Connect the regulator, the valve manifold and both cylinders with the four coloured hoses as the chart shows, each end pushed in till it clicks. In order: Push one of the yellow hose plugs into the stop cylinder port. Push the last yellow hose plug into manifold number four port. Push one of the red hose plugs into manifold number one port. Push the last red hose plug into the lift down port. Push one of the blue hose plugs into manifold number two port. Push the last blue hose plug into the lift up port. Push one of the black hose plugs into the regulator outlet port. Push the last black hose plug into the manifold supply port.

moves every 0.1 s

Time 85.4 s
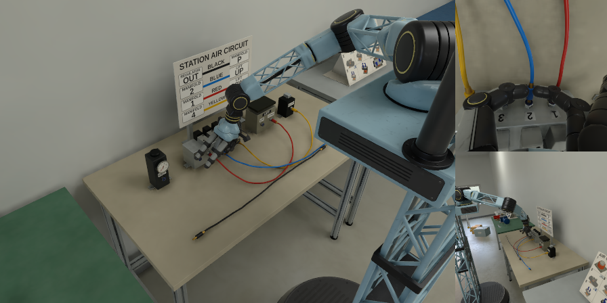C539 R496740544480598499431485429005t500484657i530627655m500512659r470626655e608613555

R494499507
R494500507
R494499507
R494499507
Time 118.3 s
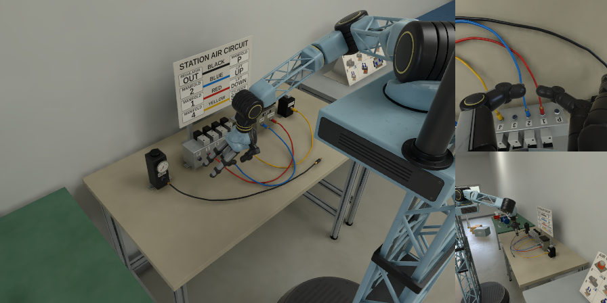C539 R513726514491599510411497455017t500479658i530625656m500519660r470625656e615614555

R556503517500515499500e557499497
R555503518500515500500e558497494
R556503519501515500500e557496491
R555503519501515499500e556496489
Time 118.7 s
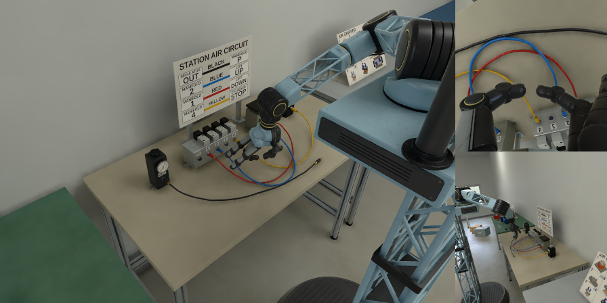C539 R536727521493599512403496475017t500479658i530625656m500519660r470625656e639613553

R555504518501515499500e555497486
R555505518501515499500e555495484
R555505519501515499500e554495481
R555505519501516499500r500500501e553493479
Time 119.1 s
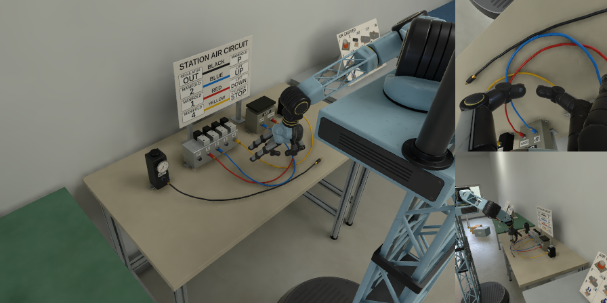C539 R556729527496599515400497493017t500479658i530625656m500519660r470625656e662611546

R554506520501516499500e551493477
R554506520501516499500e548494475
R552507519500516499500
R547507517501516500500
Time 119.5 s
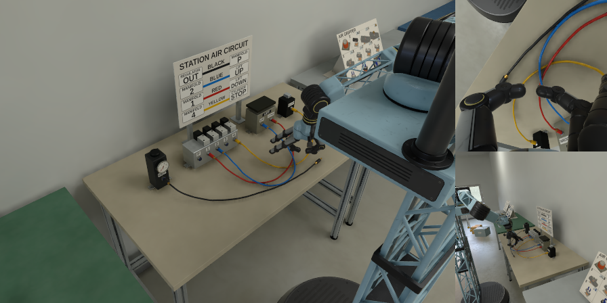C539 R581732536501599516402498519017t500479658i530625656m500519660r470625657e682609536

R541508515501515500500e532498477
R534509513501513499500e525503480
R528509511500512499500e519505483
R519509508500510499500
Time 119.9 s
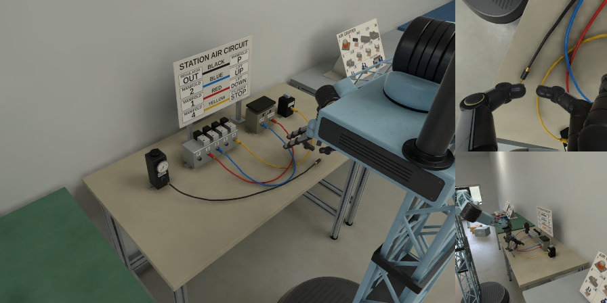C539 R596735541504599516407498537017t500479658i530625656m500519660r470625657e693609527

R513509505501508500500
R506506502501504500500
R502503500
hold
